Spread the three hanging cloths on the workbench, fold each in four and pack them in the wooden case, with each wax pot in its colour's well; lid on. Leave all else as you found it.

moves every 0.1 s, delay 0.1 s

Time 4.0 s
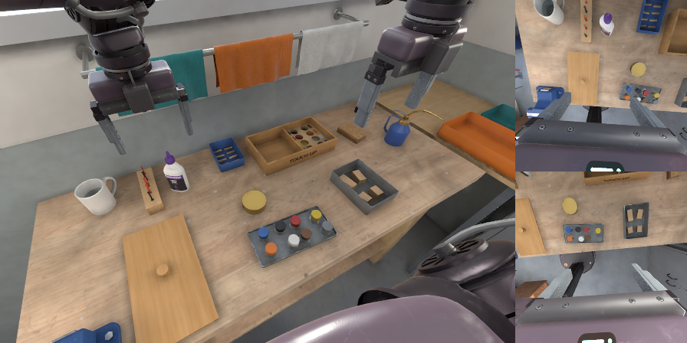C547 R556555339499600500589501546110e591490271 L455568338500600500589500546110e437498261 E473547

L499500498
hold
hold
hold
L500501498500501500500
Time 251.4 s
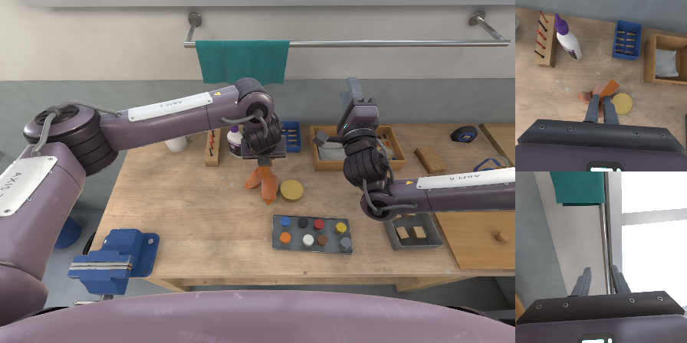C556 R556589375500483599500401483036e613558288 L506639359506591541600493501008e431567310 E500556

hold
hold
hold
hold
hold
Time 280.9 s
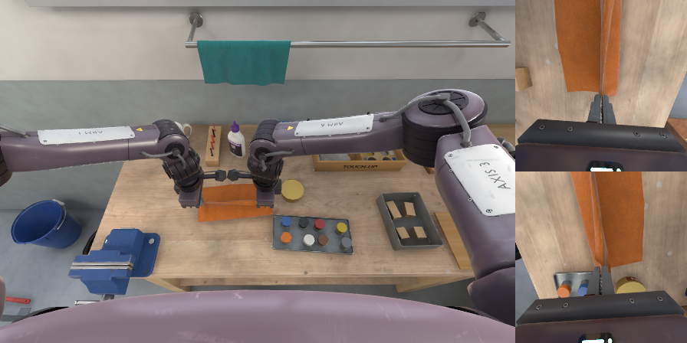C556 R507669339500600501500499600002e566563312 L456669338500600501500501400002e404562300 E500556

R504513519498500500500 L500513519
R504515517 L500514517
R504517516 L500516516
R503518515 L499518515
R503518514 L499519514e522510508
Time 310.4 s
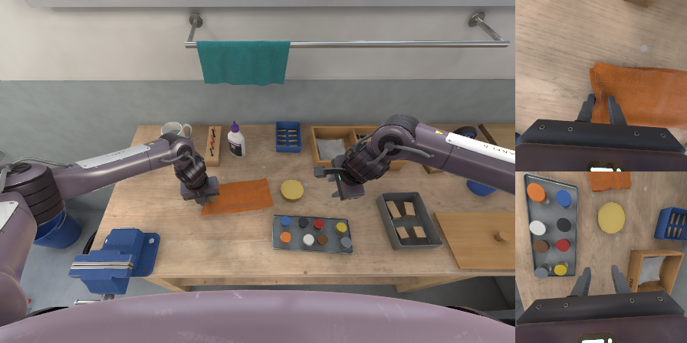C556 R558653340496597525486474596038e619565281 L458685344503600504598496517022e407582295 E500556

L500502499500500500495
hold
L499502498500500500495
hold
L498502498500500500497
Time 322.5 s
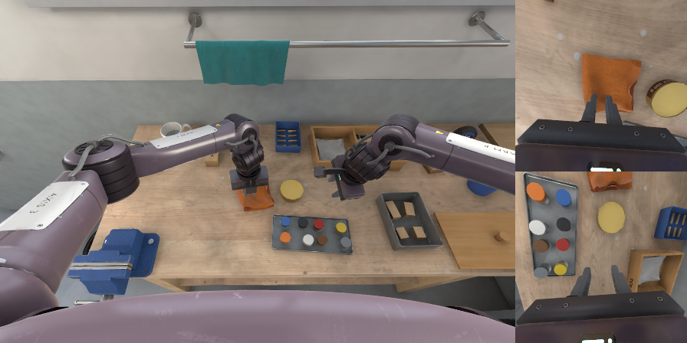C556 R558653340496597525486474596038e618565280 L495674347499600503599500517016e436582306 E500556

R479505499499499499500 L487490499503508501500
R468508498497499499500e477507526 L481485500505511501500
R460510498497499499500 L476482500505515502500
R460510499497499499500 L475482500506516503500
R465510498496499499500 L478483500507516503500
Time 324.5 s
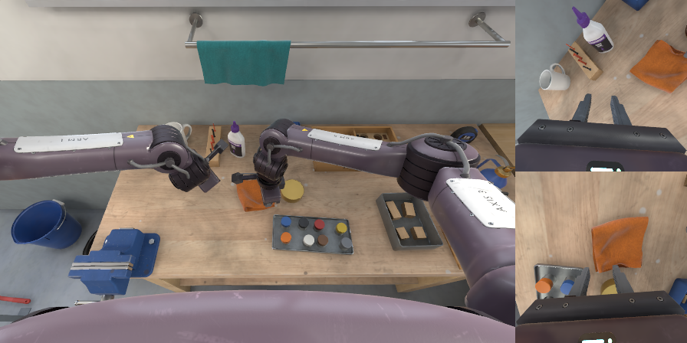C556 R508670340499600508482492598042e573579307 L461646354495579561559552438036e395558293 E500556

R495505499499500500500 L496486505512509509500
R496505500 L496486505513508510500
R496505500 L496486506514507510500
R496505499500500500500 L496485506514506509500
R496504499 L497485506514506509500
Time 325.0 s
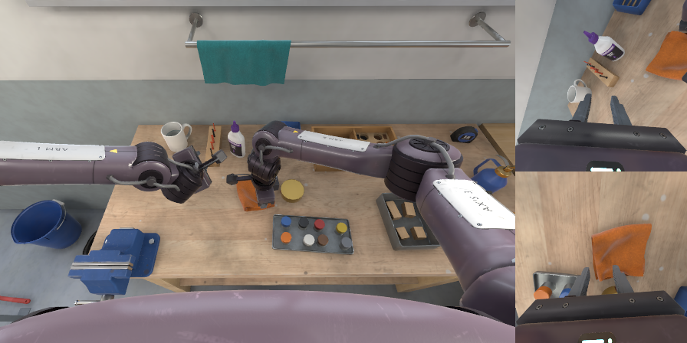C556 R505674340499600506482494598042e569581307 L458639358494561579538574445036e393551292 E500556

R498504499500499500500 L497487505512505508500e517475515
R499503499 L499489505510505507500e511487510
R499503499499500500500 L500490504510505506500e503506504
R498503498 L500490503510505506500e496525498
R498502498 L497489503509504506500e495529497
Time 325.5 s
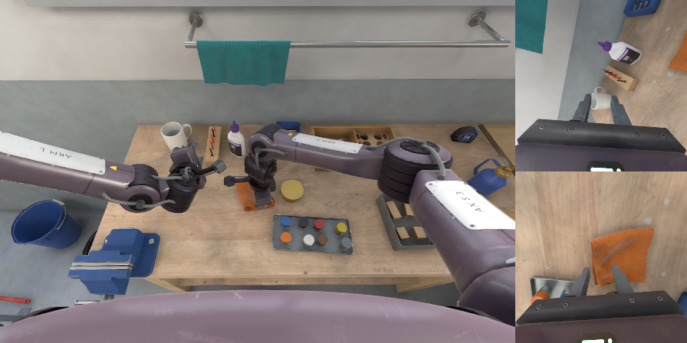C556 R503676340499600505482495598042e566582307 L456633361495543590521589459036e396549296 E500556

R499502499 L497489504510503506500e502527500
R500502499 L499488505512505507500e507524504
R501503499 L501487505513506509500e509522505
R500503500 L502486505512505508500e508517504
R500502499499500500500 L502489503510504506500e506514502
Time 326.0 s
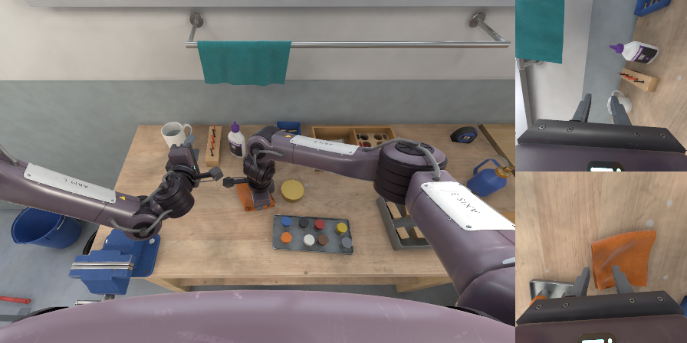C556 R502678341499600505482495598042e565582307 L455627364499524597505597476036e399560297 E500556

R500500498 L501493501506502504500
hold
L502499498501500500500
L502499498
hold
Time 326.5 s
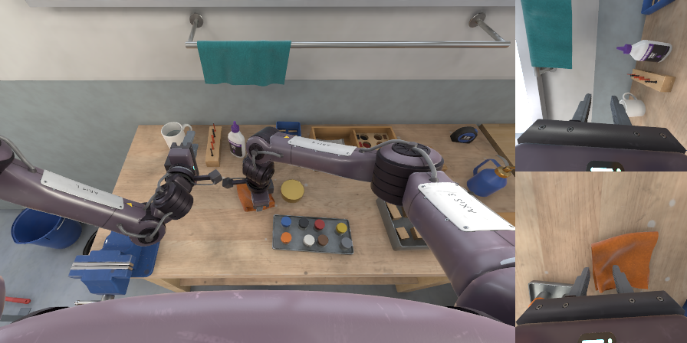C556 R502679340499600504482496598042e564583306 L455625365500517599500599483036e401563297 E500556

hold
hold
L502499498
R502499498 L503499498
hold
L503499498
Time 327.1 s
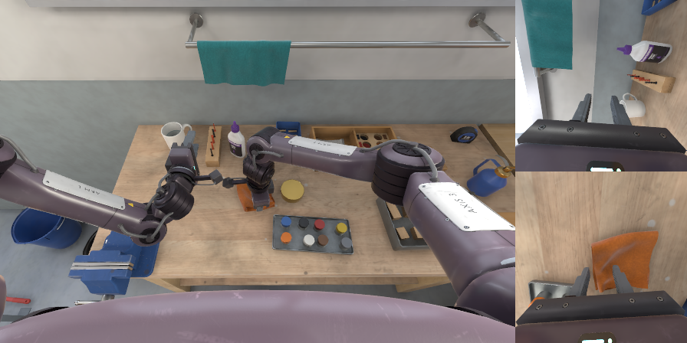C556 R502679340499600504482496598042e565583306 L456625365500517599500599483036e401563298 E500556

hold
R501499499
R501500499
R501503499
R502506499
R502510499
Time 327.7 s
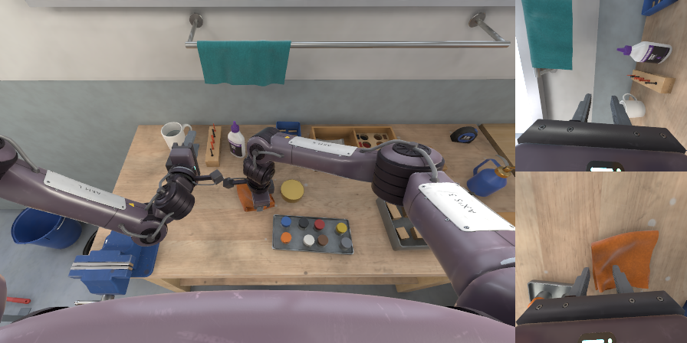C556 R502680340499600504482496598042e564583306 L456625365500517599500599483036e401563298 E500556

R502513500
R501512500
R502508499
R501504499
hold
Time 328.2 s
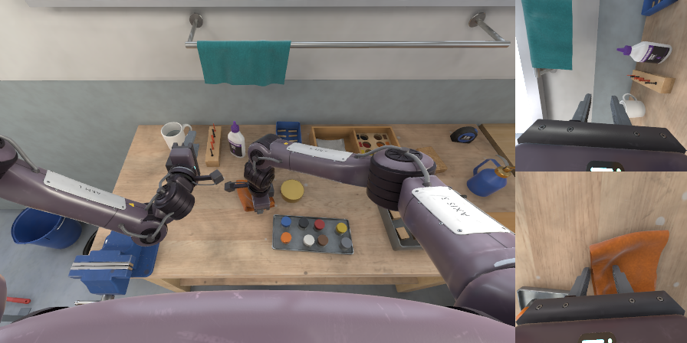C556 R502685341499600504482496598042e563585305 L456625365500517599500599483036e401563298 E500556

L501500499
hold
R501502499501499500495
hold
R502503499500500500500
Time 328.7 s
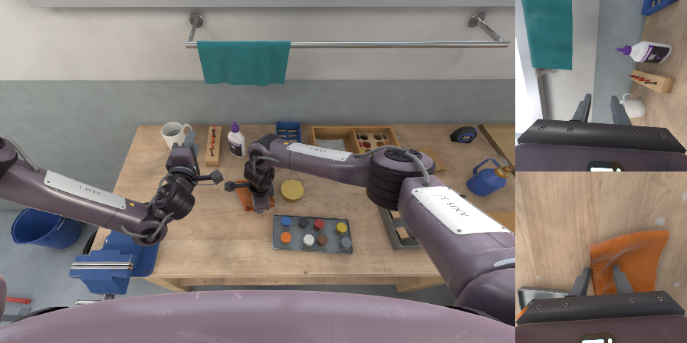C556 R502685341499600505481495598042e563585306 L456625365500517599500599483036e401563298 E500556

hold
R501502500501500500495
R502502498500500500495
R502503498500500500495
hold
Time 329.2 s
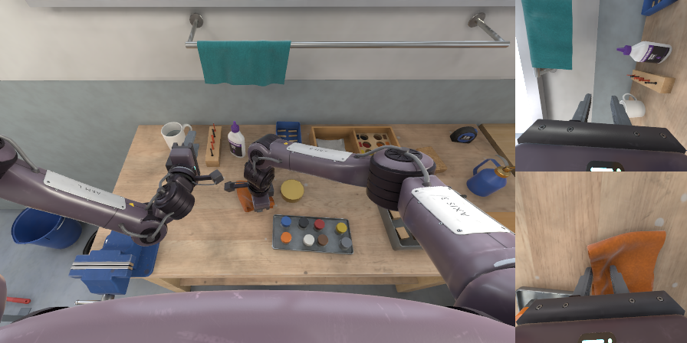C556 R502685341499600505481495598030e563585306 L456625365500517599500599483036e401563298 E500556

R502502497500500500495
hold
R502503497499500500495
hold
R502503497499500499495
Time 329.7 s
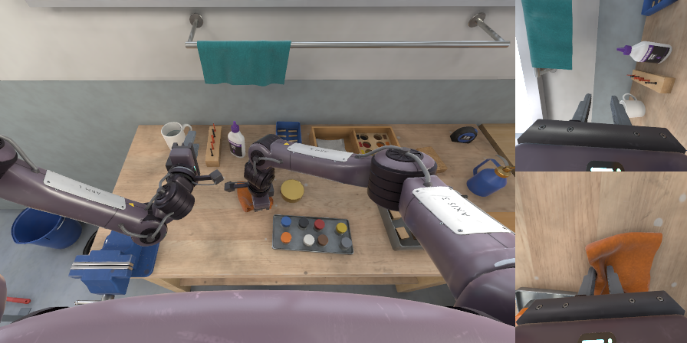C556 R502685341499600505481495598021e563585305 L456625365500517599500599483036e401563298 E500556

hold
R503503497499500500495
hold
R503503497499500500497
hold
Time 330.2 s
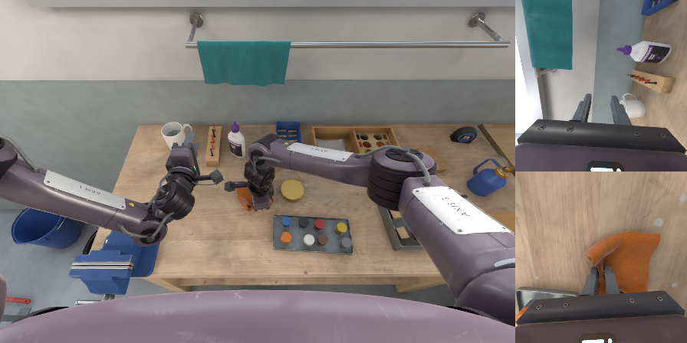C556 R502685341499600505481495598011e563585306 L456625365500517599500599483036e401563298 E500556

R503503498500500499497
hold
R502503498500500500497
hold
hold
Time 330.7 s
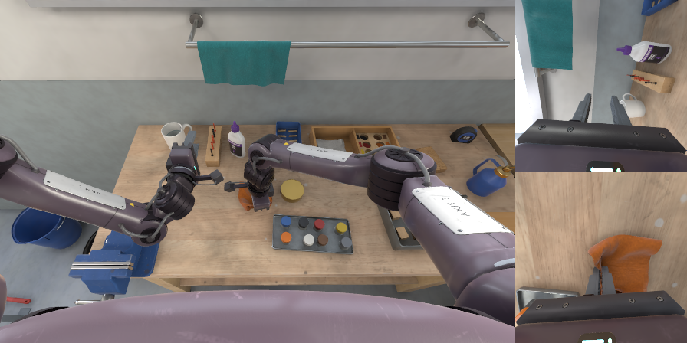C556 R502685341499600505481495598003e563585306 L456625365500517599500599483036e401563298 E500556

R503503499
R503503500
R502503501
R502503501499501499497
R502503501
R502503502500500500500
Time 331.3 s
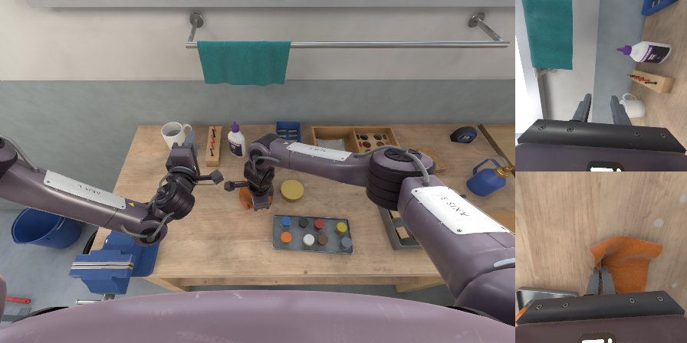C556 R502685342499600504481496598003e562585306 L456625365500517599500599483036e401563298 E500556

R502503502501500500505
R503503502
R503503502
R502503502
R502503502
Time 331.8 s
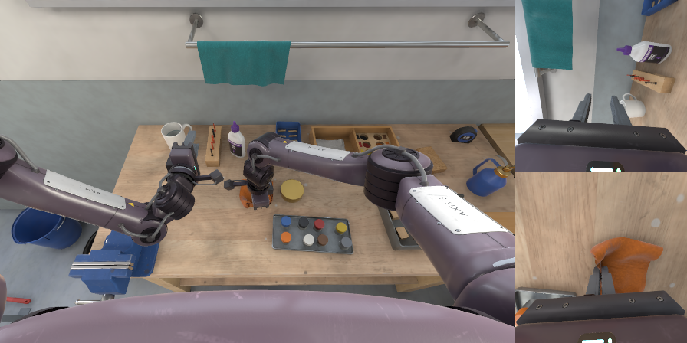C556 R502685343499600505481495598003e561585306 L456625365500517599500599483036e401563298 E500556

R502503502
R502503502
hold
R502503501
R502503502
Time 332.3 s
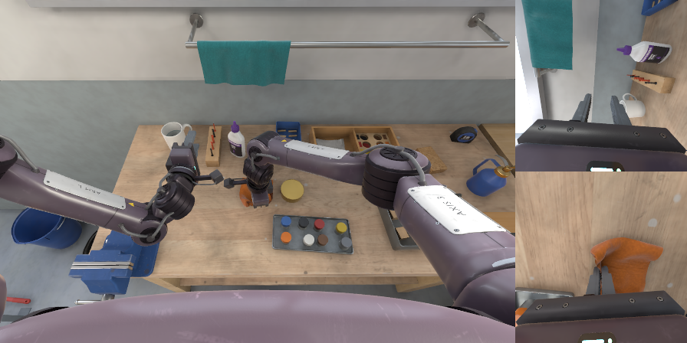C556 R502685344499600505481495598003e560585306 L456625365500517599500599483036e401563298 E500556

R502503502
R501503501
hold
R502503500
hold
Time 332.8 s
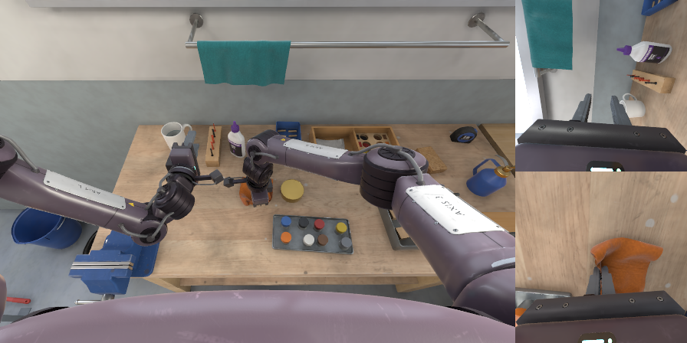C556 R501685345499600505481495598003e559585306 L456625365500517599500599483036e401563298 E500556

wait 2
R502502499500500500504
R502500499
R502498500
R502495500
R501492499
R501490499
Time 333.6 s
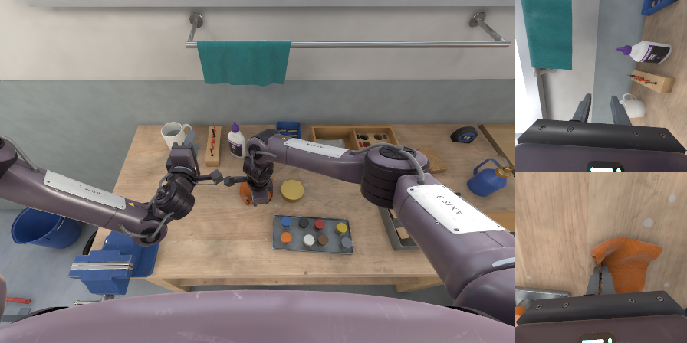C556 R502683345499600505481495598003e560584306 L456625365500517599500599483036e401563297 E500556

R501489500
R501488501
R500488501
R501490500
R501494499
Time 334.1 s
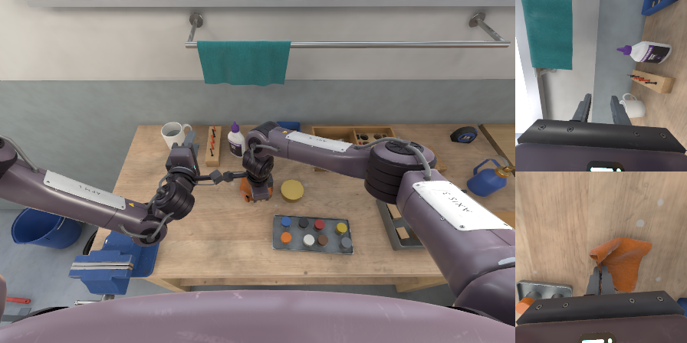C556 R501678346499600505481495598003e562582307 L456625365500517599500599483036e401563298 E500556

hold
hold
hold
R501492501
R501484503501501500500
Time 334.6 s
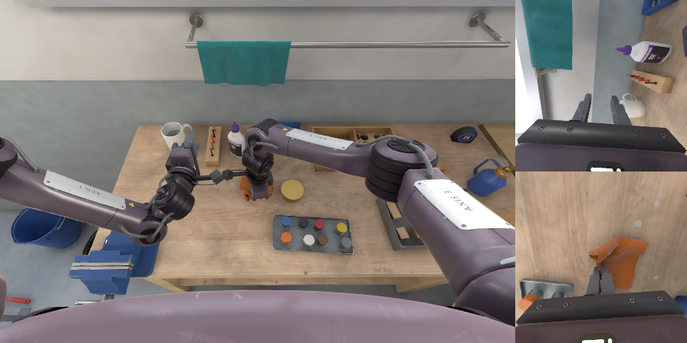C556 R501676346499600505481495598003e562581307 L456625365500517599500599483036e401563298 E500556

R501476506502502501500
R501470508503503501500
R502467510505503501500e505483507
R503467512506503500500e506482506
R504468512506503500500e506478506
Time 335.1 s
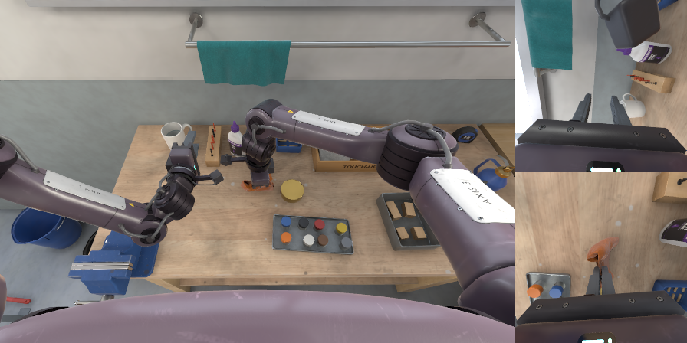C556 R502660352499599512486488598003e566573310 L456625365500517599500599483036e401563297 E500556

R505468513506504501500e506472507
R508470515507504501500e510472505
R513473515508504501500e513480502
R520476514508504501500
R526480513508504500500
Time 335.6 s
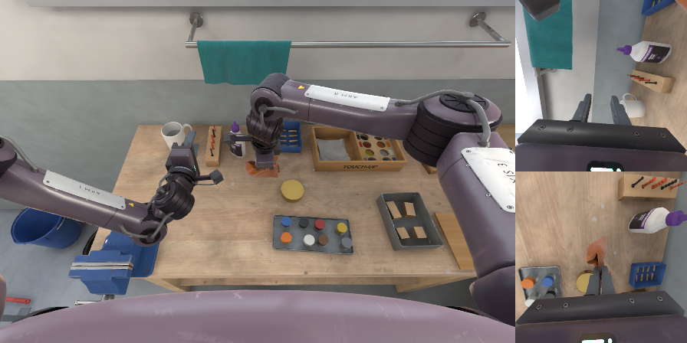C556 R507644360498597526494474596003e574561312 L456625365500517599500599483036e401563297 E500556

R529484512507504500500
R531487511507504500500
R532492509507503500500
R533495507506502500500
R534497506506501500500
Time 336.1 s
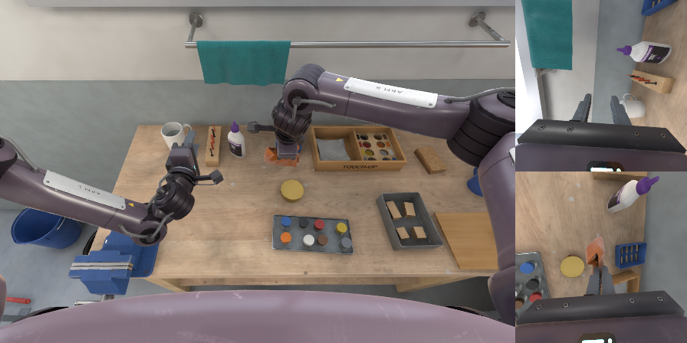C556 R524639367500592538500462592003e588559307 L456625365500517599500599483036e401563297 E500556

R534498506505500500500
R534499504505500500500
R533499503504500501500
R527499502504500500500
R519498501503500500500
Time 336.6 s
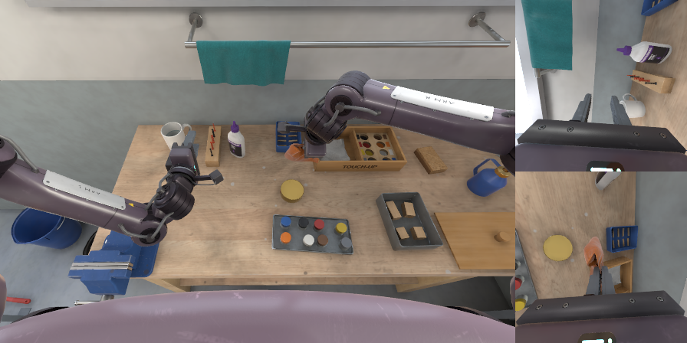C556 R541638370500589546500454589003e603558299 L456625365500517599500599483036e400563298 E500556

R509499499
R502499499
hold
hold
hold
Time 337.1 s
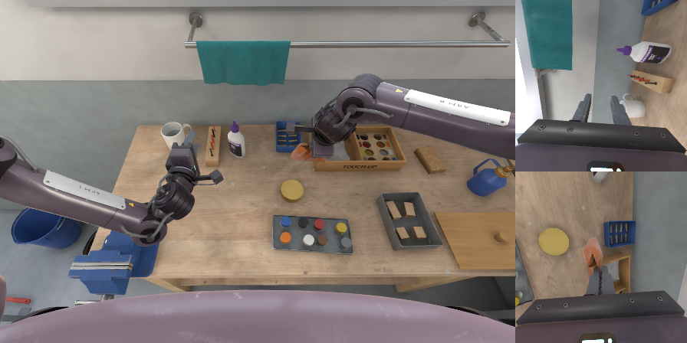C556 R544638370500588547500453588003e605558297 L456625365500517599500599483036e401563297 E500556

hold
hold
hold
hold
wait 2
Re499504501 L500498498e498500499
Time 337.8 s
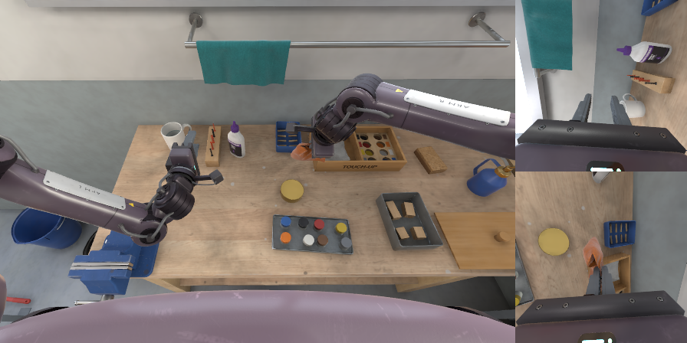C556 R544638370500588547500453588003e605558297 L456625365500517599500599483036e401563298 E500556

Re499507501 Le496501499
Re499508501 Le495502498
R500497499e499508501 Le494503497
Re499508502 Le494504497
Re499511502 Le492506496
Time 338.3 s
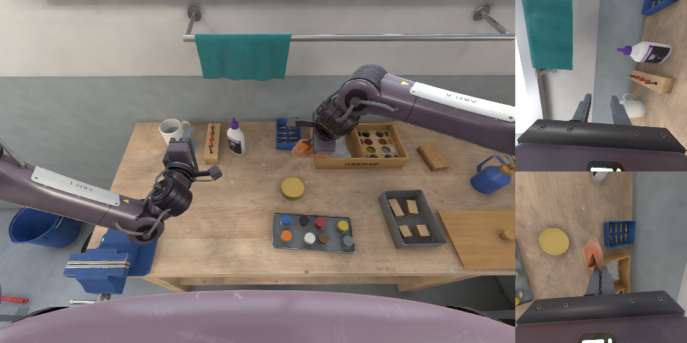C556 R544631370500588547500453588003e605556297 L456619365500517598500598483036e398558297 E500556

Re499512502 Le491507493
Re499512502 Le491506493
Re498512502 Le491507493
Re498513502 Le490509491
Re498513502 Le489509490
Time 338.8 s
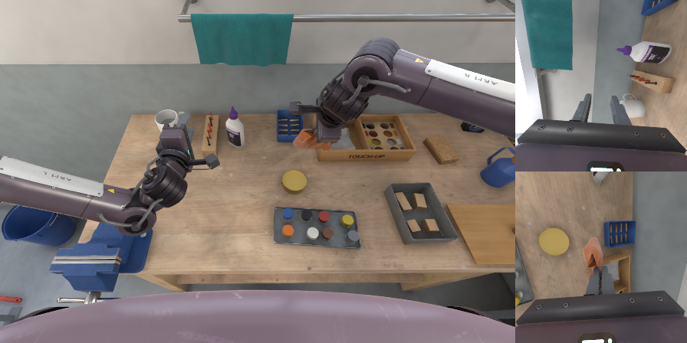C556 R544620370500588547500453588003e605551297 L456607365500517598500598483036e393551293 E500556

R500499499e498513502 Le489509489
Re498512502 L501499498e490510489
Re498511502 Le490511489
Re498509502 Le491510489
Re498509502 Le492510490
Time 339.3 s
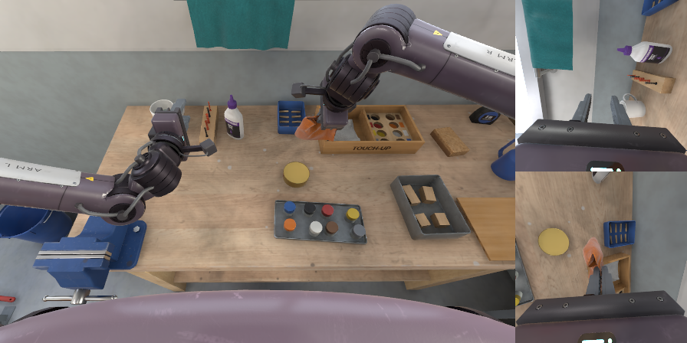C556 R544609370500588547500453588003e605546298 L456596365500517599500599483036e388546287 E500556

R500500499e498508502 L501500498e493509491
Re498506502 Le496507494
L501500498
L500501498
hold
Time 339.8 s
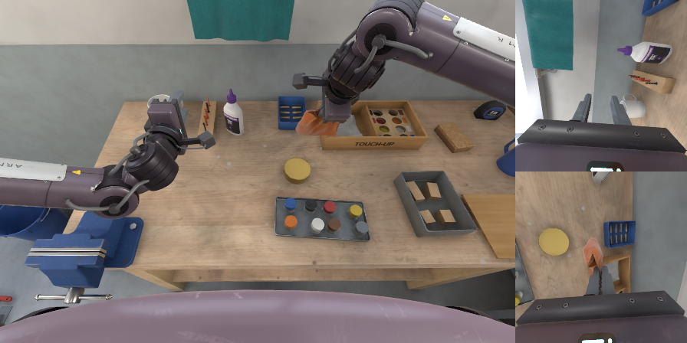C556 R544606370500588547500453588003e605545298 L456593365500517599500599483036e386545284 E500556

hold
hold
hold
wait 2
R506499502
R513499506501500500500e505497495
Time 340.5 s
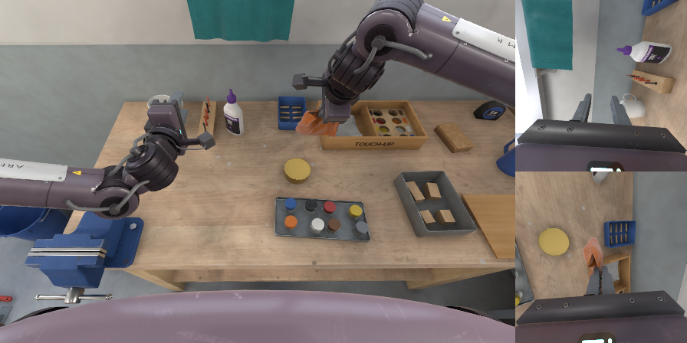C556 R545606371500588547500453588003e605545297 L456593365500517599500599483036e386545284 E500556

R520500510502500500500
R525500514503500500500
R526500517503500500500
R525501518503500500500
R523501518503500500500
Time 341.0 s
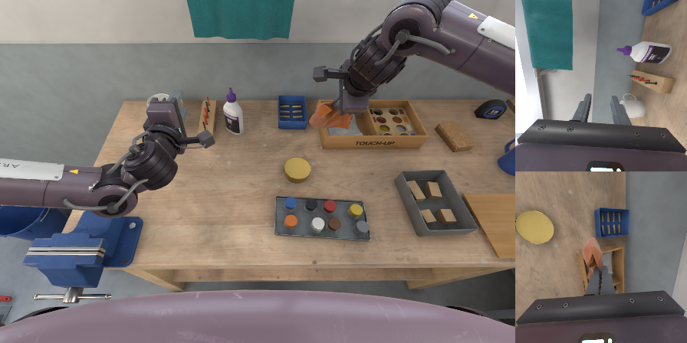C556 R557605379500586551500449586003e610545293 L456592365500517599500599483036e385545284 E500556

R523501519503500500500
R522501521503500500500
R521502522503500500500
R520502523503500500500
R518503523503500500500
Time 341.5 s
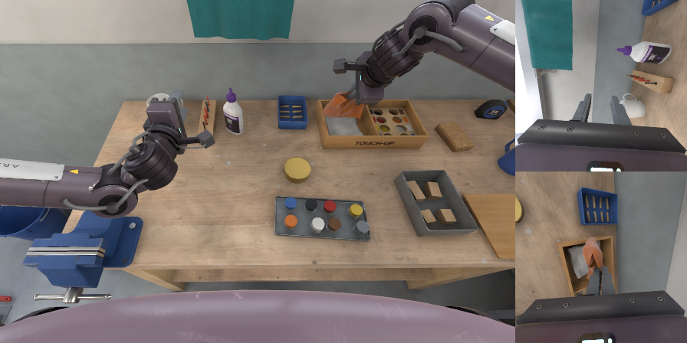C556 R569607392500584555500445584003e611547292 L456592365500517599500599483036e385545283 E500556

R516504524503500500500
R514505524504500500500
R511508524e488501511
R508512523502500500500
R503512518 L500500498
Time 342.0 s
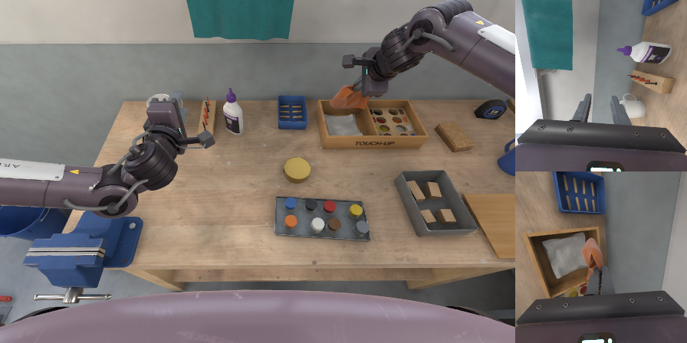C556 R576612407500581558500442581003e606548296 L456592365500517599500599483036e385545284 E500556

R501511510
R500505504
hold
hold
hold
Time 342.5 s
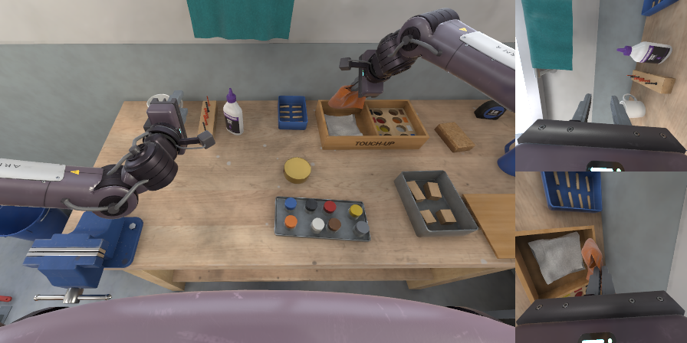C556 R576615409500581559500441581003e604550298 L456592365500517599500599483036e385545284 E500556

hold
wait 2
R499499498
hold
hold
R500499499
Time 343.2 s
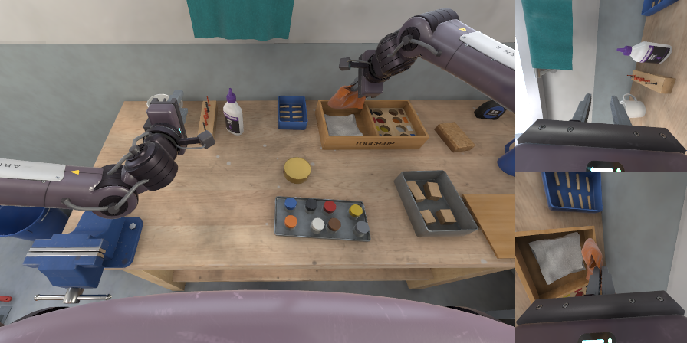C556 R576615409500581559500441581003e604550298 L456592365500517599500599483036e385545284 E500556

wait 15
R501501501501500500500
R502503505
R503507508501500500500
R503509509
R502512507501500500500
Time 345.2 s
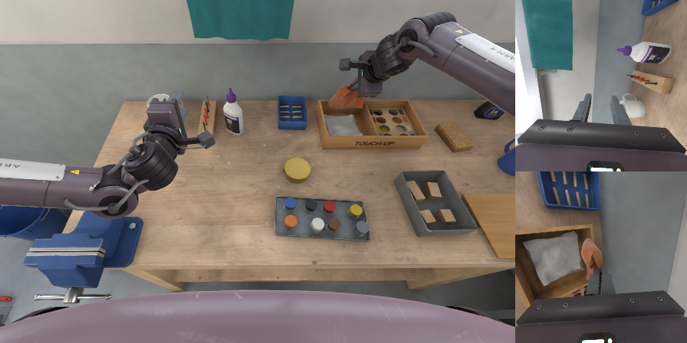C556 R577618412500580559500441580003e602551300 L456592365500517599500599483036e385545284 E500556

R500514504
R500515500
R500514497
R500513491499500500500
R500511487498500500500
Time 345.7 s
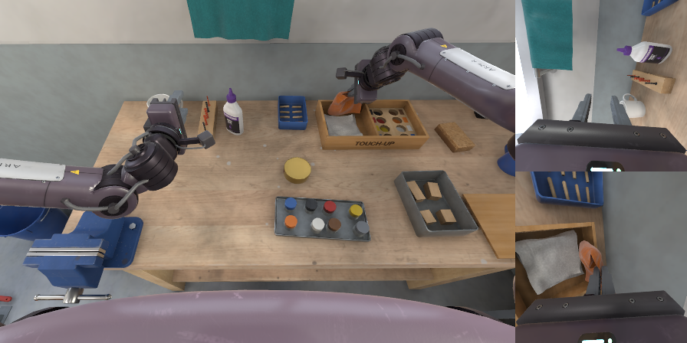C556 R578626413500580560500440580003e601555300 L456592365500517599500599483036e385545284 E500556

R500510486498500500500
R499511485498500500500
R500511485498500500500
R500511486498500500500
R499511486497500500500
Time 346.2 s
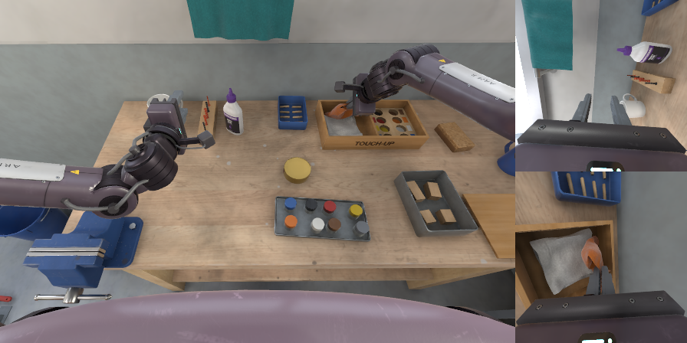C556 R578632406500583556500444583003e604557298 L456592365500517599500599483036e385545284 E500556

R500511486497500500500
R500511486498500500500
R500511486498500500500
R500511486497500500500
R500511486496500500500
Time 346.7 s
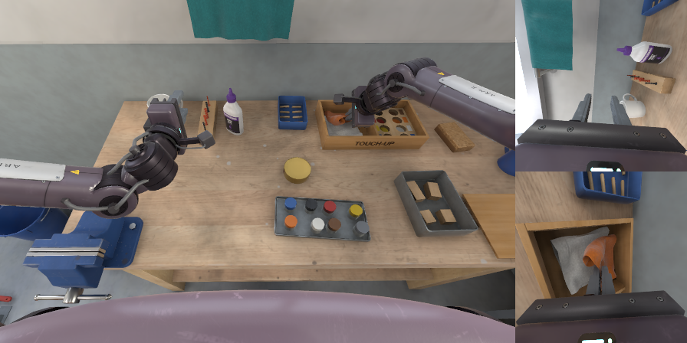C556 R578639399500585552500448585003e607559296 L456592365500517599500599483036e385545284 E500556

R499511486497500500500
R500511487497500500500
R500508489
R500505491499500500500
hold
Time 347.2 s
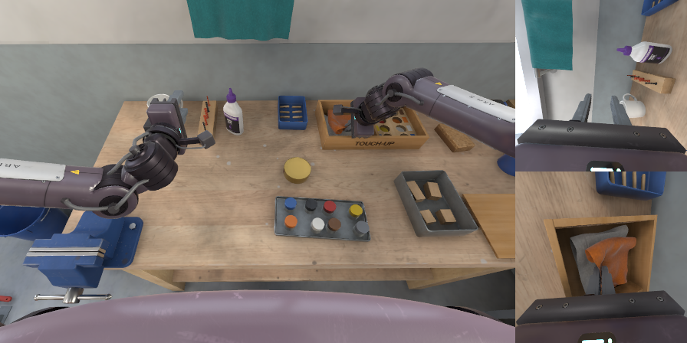C556 R578645393500588548500452588003e608561294 L456592365500517599500599483036e385545284 E500556

R500500498
hold
hold
hold
R499500497496500500512
R499501496491500500500
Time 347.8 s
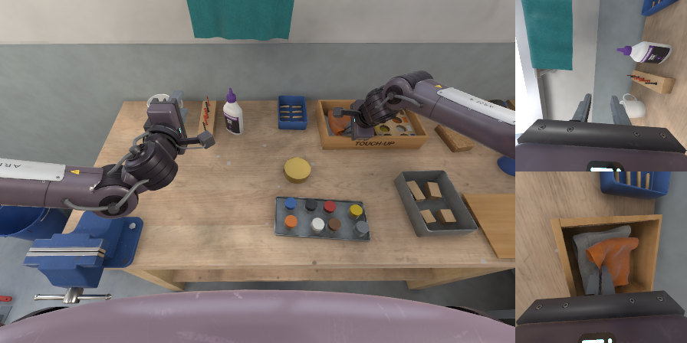C556 R578646392500590544500456590003e607561295 L456592365500517599500599483036e385545284 E500556

R499501496488500500500e477495519
R500501496487500500500e473494521
R500500495487500500500
R500500494486500500500
R500499493486500499500
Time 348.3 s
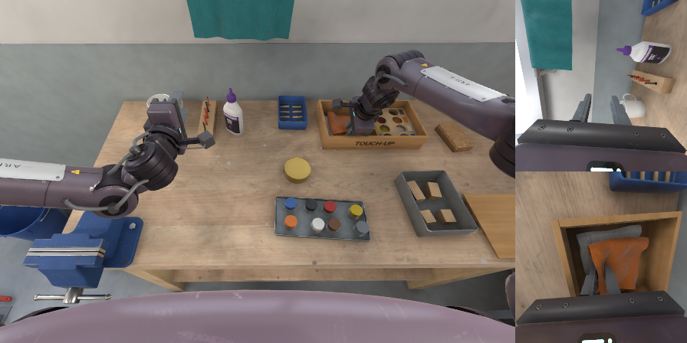C556 R578646390500598522500478598015e594558305 L456592365500517599500599483036e385545284 E500556

R499502490486500499500
R500506487486500500500e436505520
R500498491490501500500e434508515
R499486499e458505507
R499488496499500500500e486500502
